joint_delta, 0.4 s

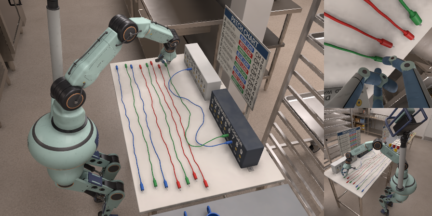R joints -27 41 75 25 46 -78, 518 383 29, 1 43 -91, 2 90 43, 29, tips 0 28 103, 17 10 147, -17 9 146. Torso joints 222. Base. Camera 131 -1050 1037, 18 71 -68, 97 -24 0

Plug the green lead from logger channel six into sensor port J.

R502504509507491485499t500500500i500500500m500499500 B500500500
